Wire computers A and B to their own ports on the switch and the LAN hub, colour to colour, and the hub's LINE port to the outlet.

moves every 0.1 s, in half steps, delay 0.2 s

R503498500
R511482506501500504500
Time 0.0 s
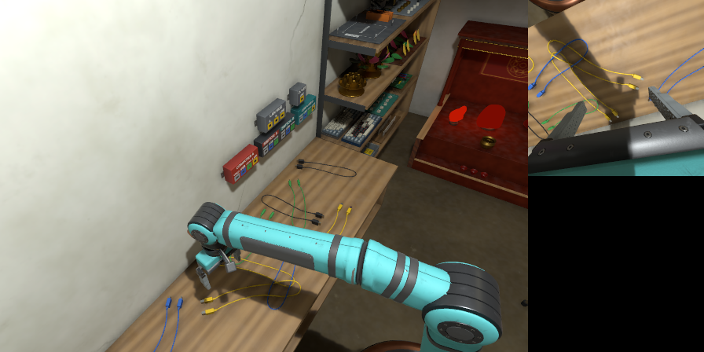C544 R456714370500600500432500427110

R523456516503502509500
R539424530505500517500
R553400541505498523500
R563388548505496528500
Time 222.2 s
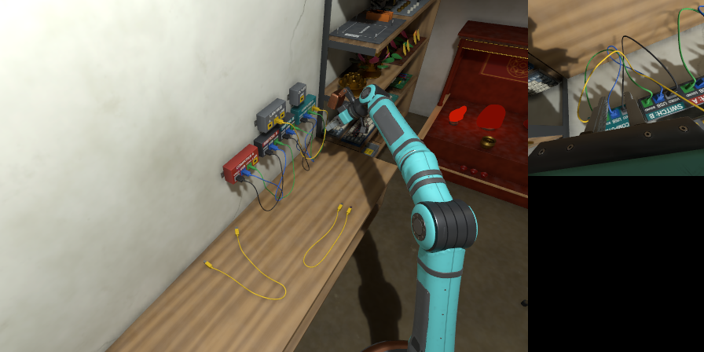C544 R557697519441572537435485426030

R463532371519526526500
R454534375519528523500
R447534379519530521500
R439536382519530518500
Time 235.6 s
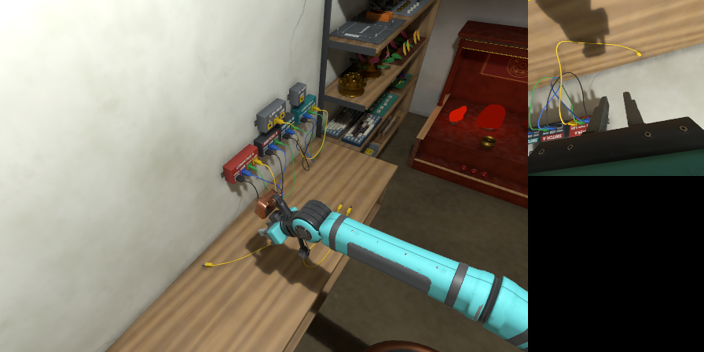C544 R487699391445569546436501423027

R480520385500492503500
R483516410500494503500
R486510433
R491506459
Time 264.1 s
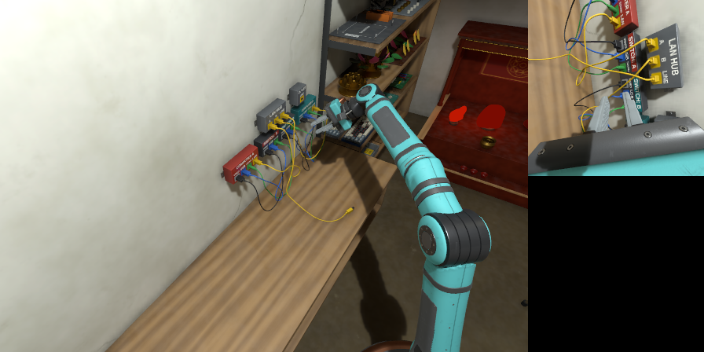C544 R539681499426564521443424532025

R540530458496528458500
R538528458497526460500
R533526462498524463500
R530522469499520469500
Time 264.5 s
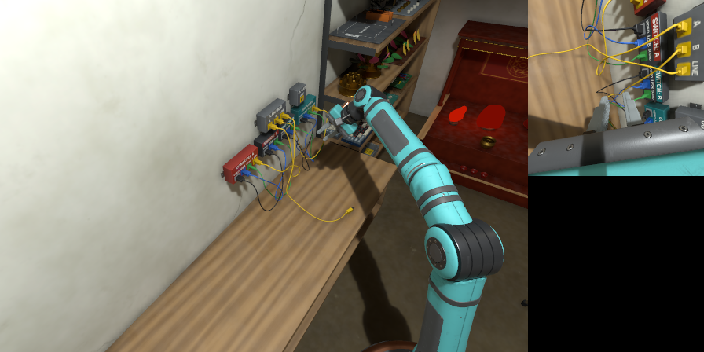C544 R546686493446580529434440544025

R522518475501514477500
R513510484501508487500
hold
R502500496
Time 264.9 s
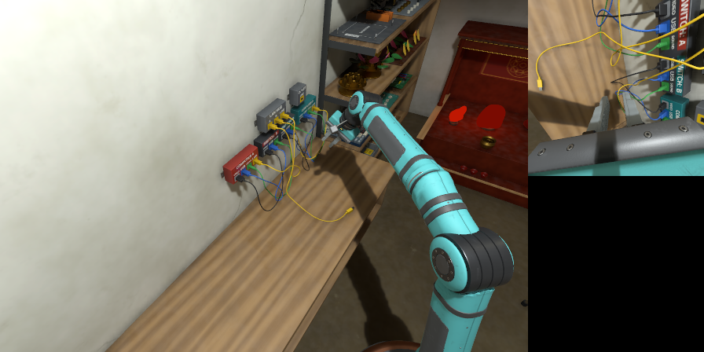C544 R549689489460586533430449550025

hold
hold
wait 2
R504506492499506491503
R511516487497514482500
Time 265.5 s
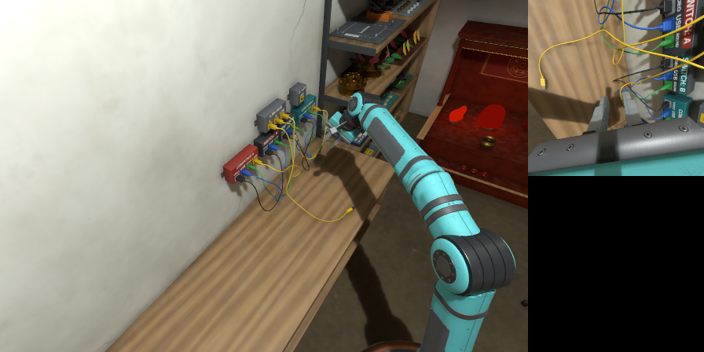C544 R550690489462586533430450551025

R516532478494522472500
R523544470493526465500
R527554463493530462500
R531562459495530460500
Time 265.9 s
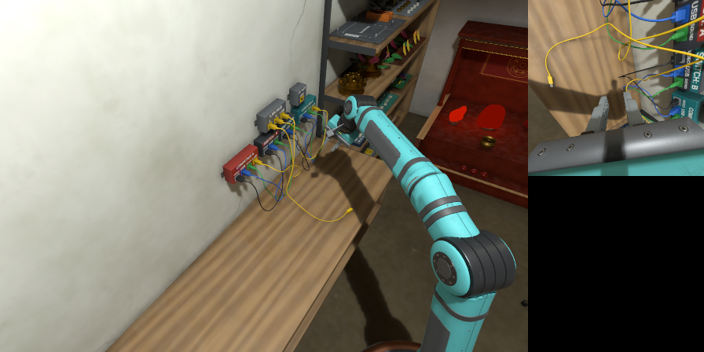C544 R551694487473590533430458557028

R532566455498530459500
R535570453501528458500
R534572452503528458500
R535574451504526457500
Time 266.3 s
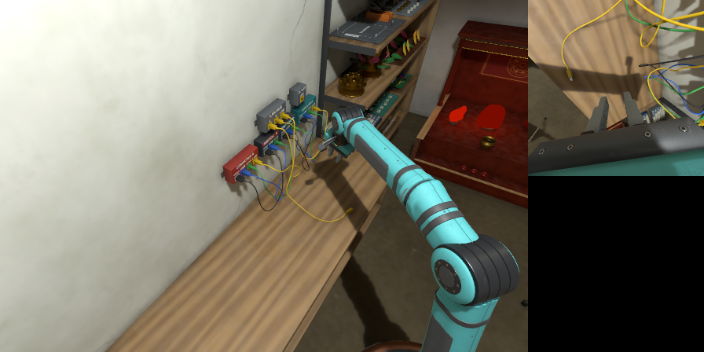C544 R556704481499594533433475570028

R535576451507524456500
R537578450510522454500
R534580450513518454500
R535582451515516454500
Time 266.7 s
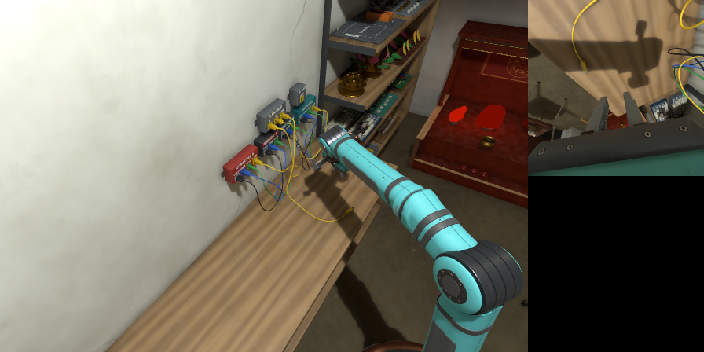C544 R563718473529589534440489579028

R532584452518512454500
R532586454519508455500
R527584460521504459500
R524580468520500463500
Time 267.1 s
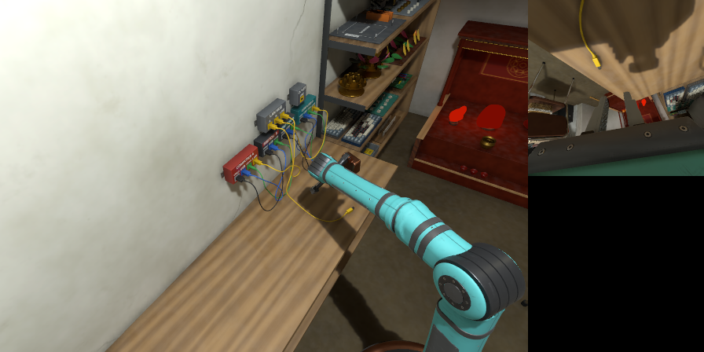C544 R568732465553575539445496583028

R515570477514498471500
R511556483506498480500
R505536489
hold
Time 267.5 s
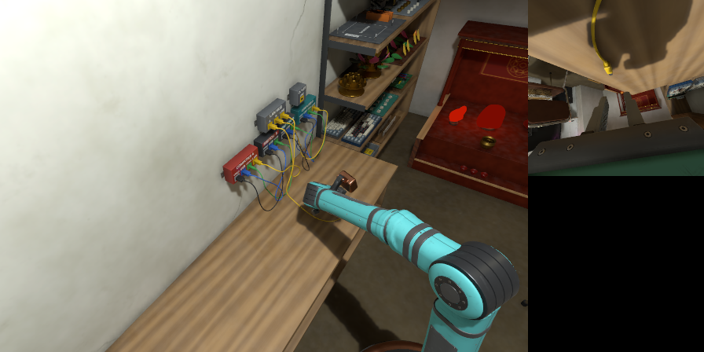C544 R571744461565561545444499583028

R502504497
hold
hold
R504510501499500502500
R509522504497498505500
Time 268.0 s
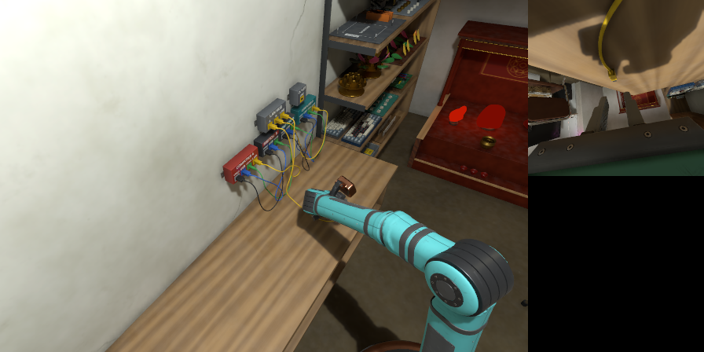C544 R572747461567560545444500583028

R513534506496496507500
R512538508494496508500
R508542506
R506544502
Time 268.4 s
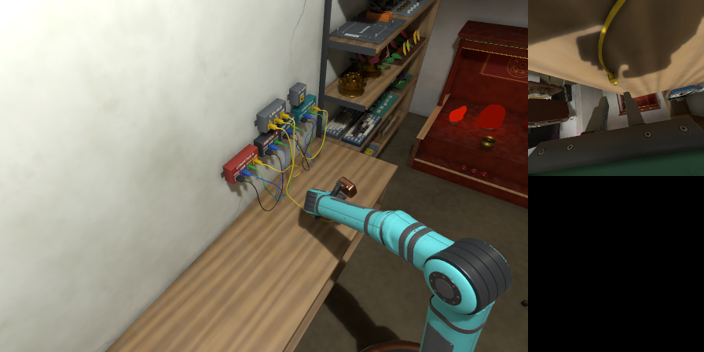C544 R573750462565562544443501582028

R503538500
R502530497
hold
R500506497
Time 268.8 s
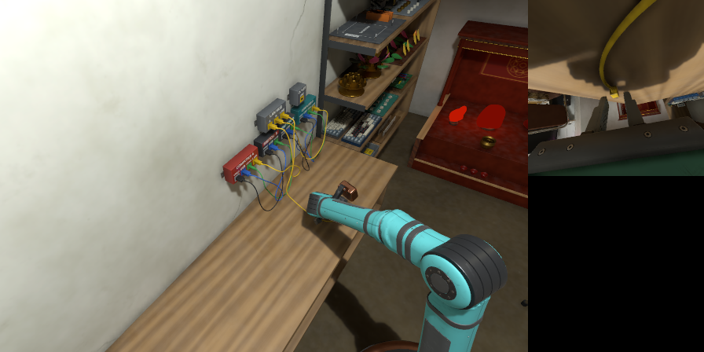C544 R574757463563564544442501582028

hold
R500498497500500500472
hold
hold
